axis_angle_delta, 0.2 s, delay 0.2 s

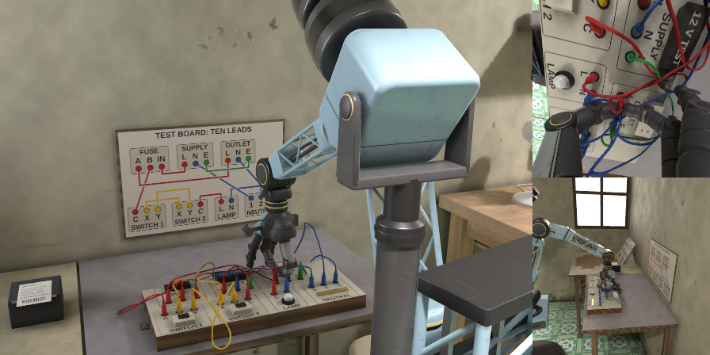R 606 -59 892, -1 0 -100, 100 -2 -1, 4, tips 0 -16 159, 30 96 176, 0 12 161, -30 95 176. Camera -469 645 1519, 82 -51 -27, -53 -85 0

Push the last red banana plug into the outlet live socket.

position: -0.1 0.0 -1.2; rotation: -0.56 0.83 -0.06 0.1; gripper: 0.0; thumb: 0.0 1.6 -1.0; index: 0.0 0.0 0.0; middle: 0.0 -2.4 -1.7; ring: 0.0 0.1 0.0
